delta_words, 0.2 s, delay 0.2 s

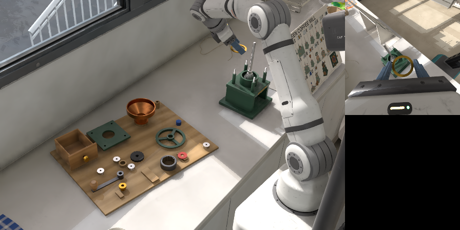R 264 899 1504, 66 74 13, 19 0 -98, 60. Base. Camera 1233, 1 64 77, 100 -2 0

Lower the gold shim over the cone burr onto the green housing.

R right 63 down 2 away 70 ccw 1 close 10 B500500500
